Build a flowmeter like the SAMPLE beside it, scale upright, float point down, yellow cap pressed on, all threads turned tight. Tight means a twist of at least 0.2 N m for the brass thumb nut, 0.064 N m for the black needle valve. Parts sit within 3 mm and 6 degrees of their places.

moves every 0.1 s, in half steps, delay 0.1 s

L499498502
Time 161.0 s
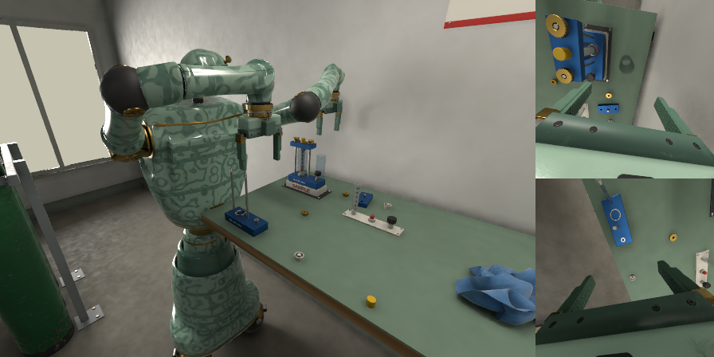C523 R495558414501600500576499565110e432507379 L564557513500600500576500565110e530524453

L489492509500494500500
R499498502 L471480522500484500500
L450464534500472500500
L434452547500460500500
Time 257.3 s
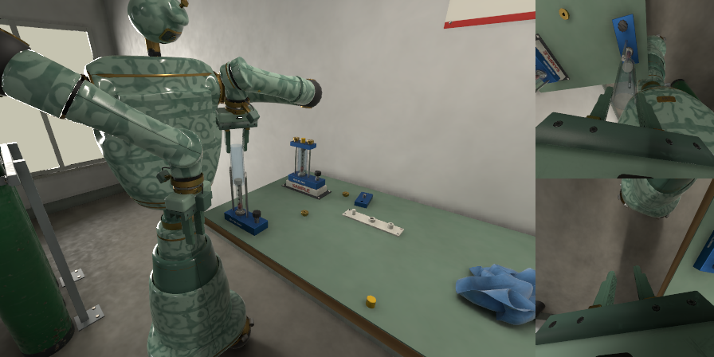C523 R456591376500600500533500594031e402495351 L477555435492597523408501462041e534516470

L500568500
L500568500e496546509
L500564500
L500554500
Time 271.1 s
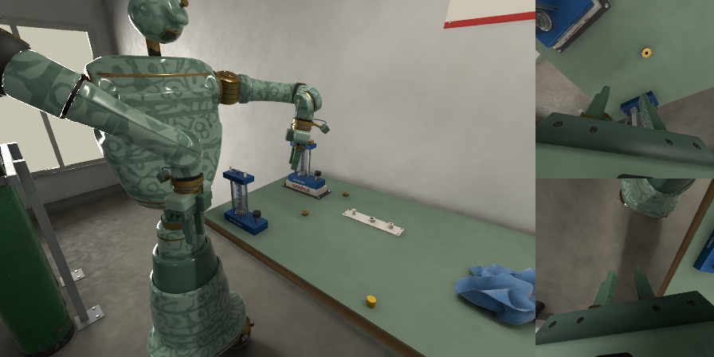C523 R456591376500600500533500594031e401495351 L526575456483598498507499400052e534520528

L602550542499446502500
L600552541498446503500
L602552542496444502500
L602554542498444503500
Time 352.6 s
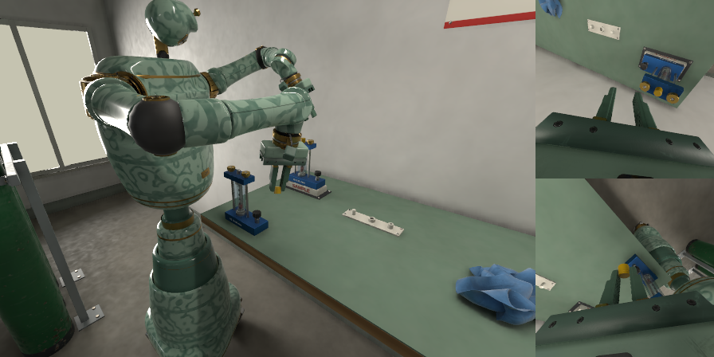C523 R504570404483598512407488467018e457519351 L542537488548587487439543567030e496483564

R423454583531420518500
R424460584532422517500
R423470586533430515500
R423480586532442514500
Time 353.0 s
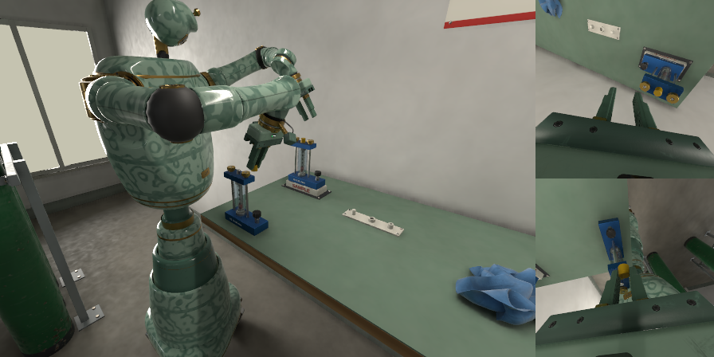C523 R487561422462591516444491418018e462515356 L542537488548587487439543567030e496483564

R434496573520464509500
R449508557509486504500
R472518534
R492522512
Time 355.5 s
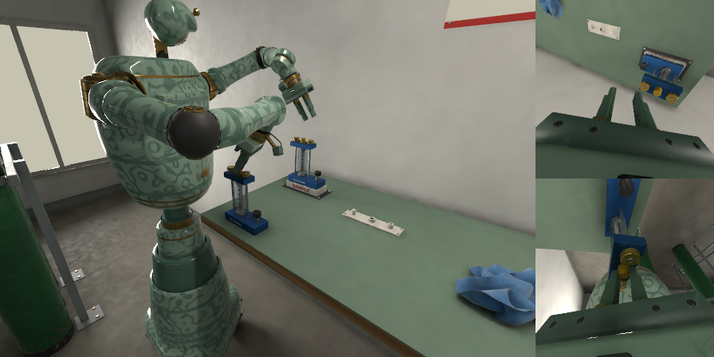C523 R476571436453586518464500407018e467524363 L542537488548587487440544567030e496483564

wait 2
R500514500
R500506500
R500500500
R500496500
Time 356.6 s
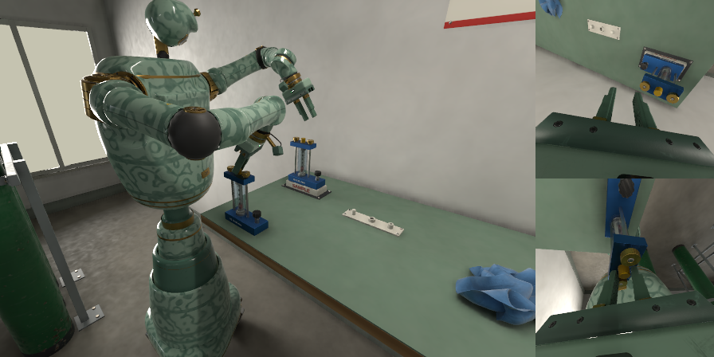C523 R476570436453587518464500407028e467524363 L542537488548587487440543567030e496483564

hold
R500488500
R498466499
R498448499
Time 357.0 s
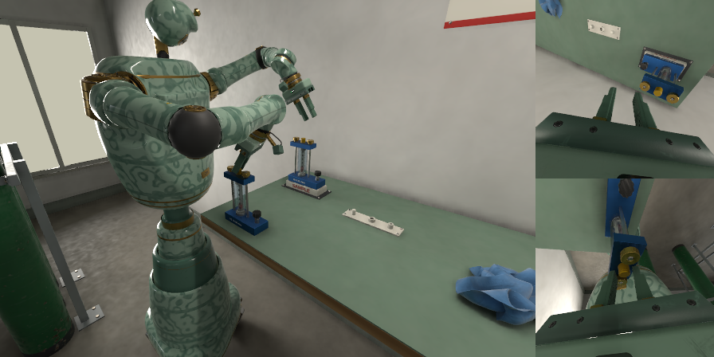C523 R476569436453587518464500407028e467523363 L542537488548587487440543567030e496483564

R499438502
R499434502
R498434499
R498450499
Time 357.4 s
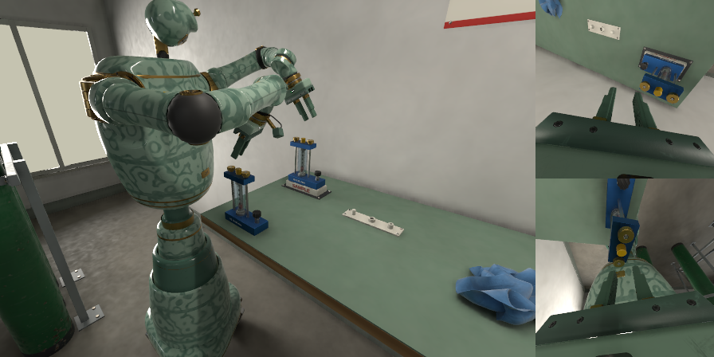C523 R476556436454587518464501407028e468516363 L542537488548587487440543567030e496483564

R499476502
hold
hold
hold
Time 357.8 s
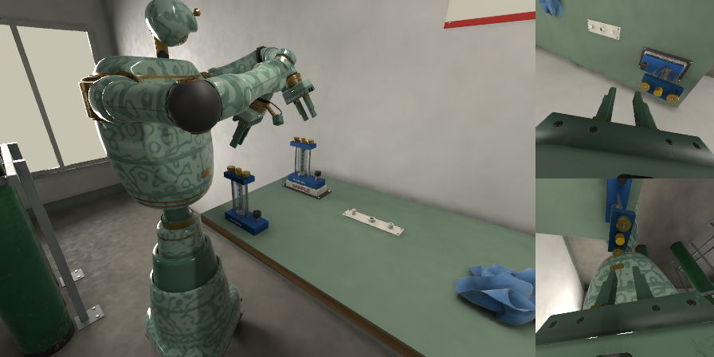C523 R476549436454587518464500407028e468512363 L542537488548587487440543567030e496483564

R498500499
hold
hold
hold
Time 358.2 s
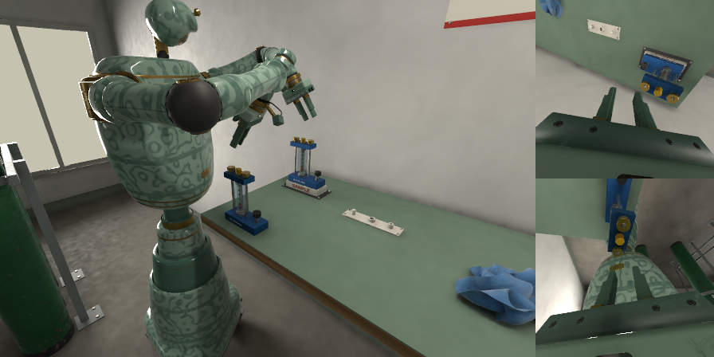C523 R476550436454587518464500407028e468512363 L542537488548587487440543567030e496483564

hold
hold
hold
hold
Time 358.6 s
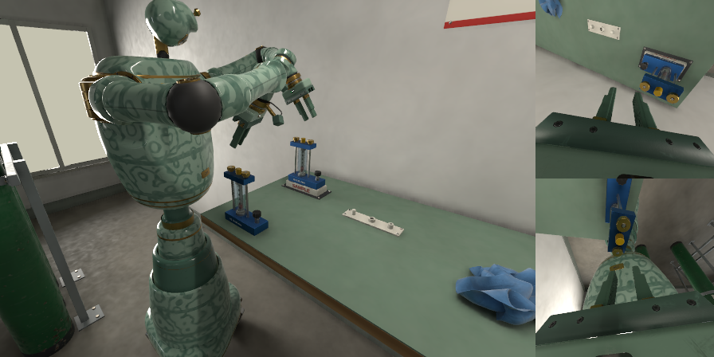C523 R476550436453587518464500407028e468512363 L542537488548587487440543567030e496483564

done
